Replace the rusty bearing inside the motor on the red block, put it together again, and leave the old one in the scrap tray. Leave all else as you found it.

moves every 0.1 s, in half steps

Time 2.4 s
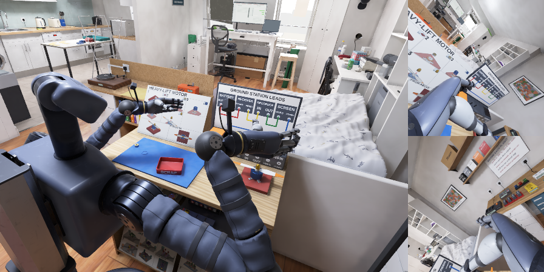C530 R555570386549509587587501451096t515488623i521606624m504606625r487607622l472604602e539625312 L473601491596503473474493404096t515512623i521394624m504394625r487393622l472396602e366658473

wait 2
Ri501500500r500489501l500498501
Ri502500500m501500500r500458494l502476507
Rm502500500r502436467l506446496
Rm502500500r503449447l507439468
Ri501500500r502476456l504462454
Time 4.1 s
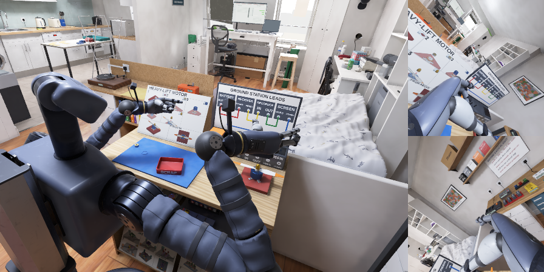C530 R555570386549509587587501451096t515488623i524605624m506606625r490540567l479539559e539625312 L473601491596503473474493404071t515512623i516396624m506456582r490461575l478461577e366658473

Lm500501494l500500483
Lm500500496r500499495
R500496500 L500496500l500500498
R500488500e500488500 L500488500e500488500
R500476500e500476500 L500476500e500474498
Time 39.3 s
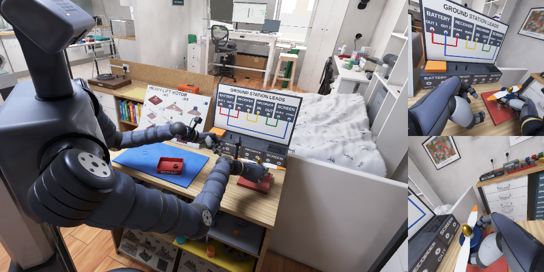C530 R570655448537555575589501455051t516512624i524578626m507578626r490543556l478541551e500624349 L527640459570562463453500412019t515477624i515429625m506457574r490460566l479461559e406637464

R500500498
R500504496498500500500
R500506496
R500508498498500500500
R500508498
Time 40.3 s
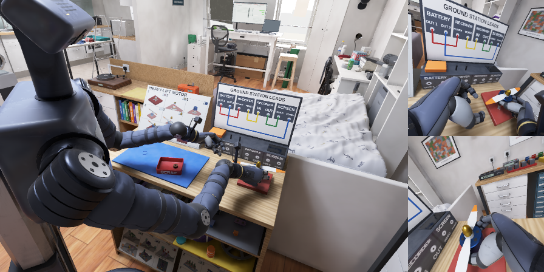C530 R570660447537556574589500455051t515512624i524577626m507578626r490543556l478541551e499625349 L527640459570562463453500412019t515477624i515429625m506457574r490460566l479461559e406637464

R500508500
R500510498
R498510498
R498510498
R500510498
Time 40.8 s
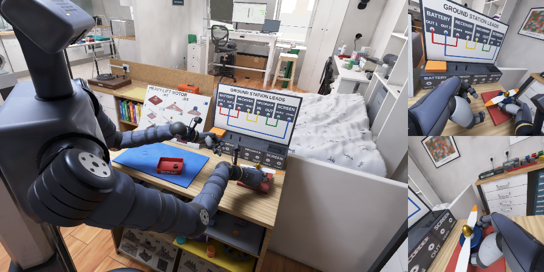C530 R570662447537556574589500455051t515512624i524577626m507578626r490543556l478541551e498625350 L527640459570562463453500412019t515477624i515429625m506457574r490460566l479461559e406637464

R500510498t502520497m499490498
R500506498
hold
hold
R500502500t501510499i499495499m500495499
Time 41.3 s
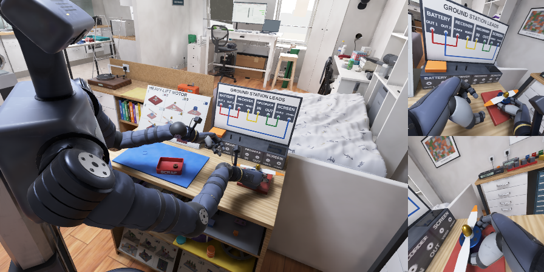C530 R570663447537556574589500455051t516512624i524578626m507578626r490543556l478541551e498625350 L527640459570562463453500412019t515477624i515429625m506457574r490460566l479461559e406637464

Rt499500500i500499500m501500500
Rt499499500i500502500m500502500
Rt499498500i500503500m500503500
Rt500497500i500504500m499504500
Rt500494500i500508500m500508500r500499502l500499501
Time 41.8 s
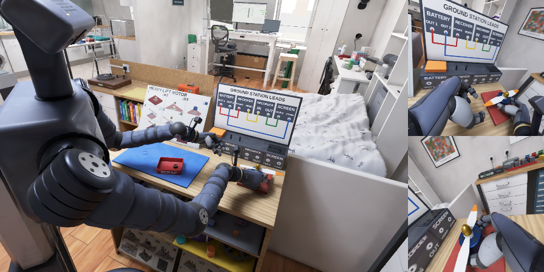C530 R570664447537556574589500455058t516509624i524582626m507582626r490543556l478541551e498625350 L527640459570562463453500412019t515477624i515429625m506457574r490460566l479461559e406637464

Rr500500504l501497503
Rt499498500r500499504l501498505
Rt499501500m500501500r500497504
Rr500498504
R494498490r500499505l500501503
